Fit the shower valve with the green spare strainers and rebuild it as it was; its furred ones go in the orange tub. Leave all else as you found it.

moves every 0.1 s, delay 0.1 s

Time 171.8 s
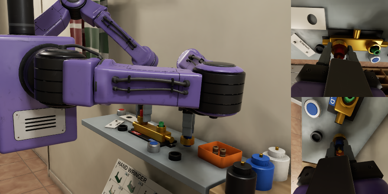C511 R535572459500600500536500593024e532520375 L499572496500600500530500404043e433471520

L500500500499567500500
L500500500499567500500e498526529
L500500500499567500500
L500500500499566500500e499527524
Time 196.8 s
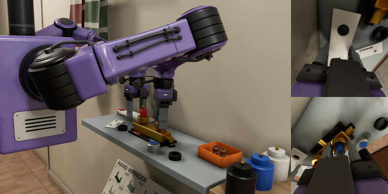C511 R515571476500600500490500400043e526493396 L492579532500600500421500438055e415493548

R499500500500540500500
R499500500500520500500
hold
hold
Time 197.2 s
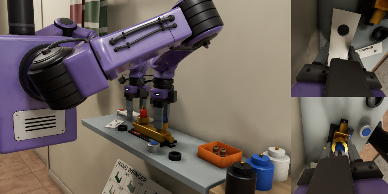C511 R515571476500600500456500410043e524489397 L492579532500600500421500439055e415493548

hold
R499500500500477500512e505511497
R499500500500453500500e509520495
R500500500500436500500
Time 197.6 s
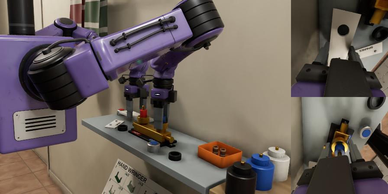C511 R514571476500600500478500402055e526492397 L492579532500600500421500438055e415493548

R501500499500433500500e509524495
R501500500500433500500e508524495
R500500500500433500500
R500500500500433500500e506522497
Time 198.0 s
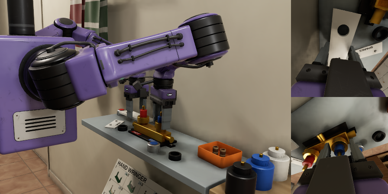C511 R515571476500600500558500418055e529500395 L492579532500600500421500438055e415493548

R500500500500433500500e506524496
R500500500500433500500
R500500500500434500500e504523498
R500500500500434499500
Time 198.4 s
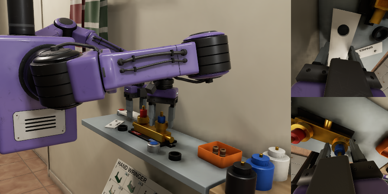C511 R515571476500600500599500488055e531508394 L492579532500600500421500438055e415493548

R500500500500433499500e502521500
R500500500500433500500
R499500499500433500500e502523500
R500500500500433500500 Le502499500
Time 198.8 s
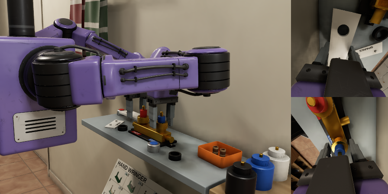C511 R515571476500600500576500565055e531515394 L492579532500600500421500438055e415493548

R500500500500433500500
R500501500500433500500
R500499500500433500500e499518501
R499500500501433500500
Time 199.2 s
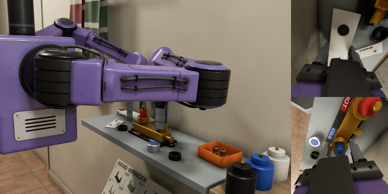C511 R515571476500600500503500600055e531522394 L492579532500600500421500438055e415493548

R499501499500433500500e498522501
R500500500500433500500
R500500500500433500500e496523503
R500500500500433500500
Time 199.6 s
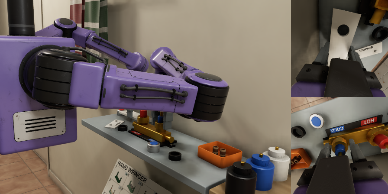C511 R515571476499600500428500569055e530530395 L492579532500600500421500438055e415493548

R500500500500433500500e494525504
R500500500500433500500
R500500500500433500500
R500500500501433500500e493521504
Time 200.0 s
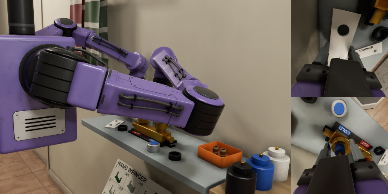C511 R515571476500600499400500493055e528537397 L492579532500600500421500438055e415493548

R500500500501441500500
R500501499500480500500e497509502
R500500500500524500460
R500500500499555500460e506483496
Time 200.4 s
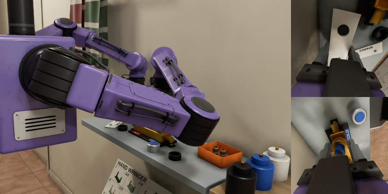C511 R515571476500600500408500460047e527541397 L492579532500600500421500438055e415493548

R500499500500565500460
R500499500500567500490e506479496
R500499500500568500490
R500499500500568500490e505479497
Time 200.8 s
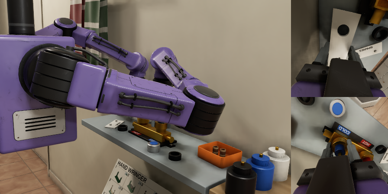C511 R515571476500600500408500539042e529534395 L492579532500600500421500438055e415493548

R500499500500567500500
R500499500500567500500e503481499
R500499500500567500500
R500499500500567500500e502478500
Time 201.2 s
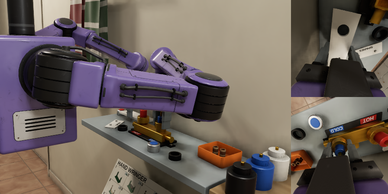C511 R515572476500600500467499595042e531526394 L492579532500600500421500438055e415493548

R500499500500567500500e502478498
R500499500500567500500
R500499500500567500500e501481500
R500499500500567500500
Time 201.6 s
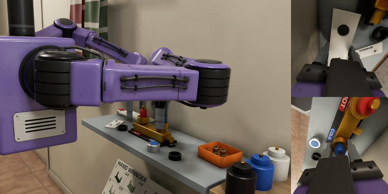C511 R515572476500600501548499588042e531518394 L492579532500600500421500438055e415494548

R500499500500567500500e499480502
R500499500500567500500e499481500
R500499500500567500500
R500499500500567500500e498480500
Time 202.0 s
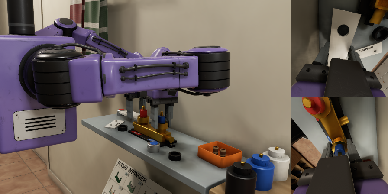C511 R515572476500600500597499524042e531511394 L492579532500600500421500438055e415493548

R500499500500567500500
R500499500500567500500e496478502
R500499500500567500500e495477503
R500499500500567500500e495480503
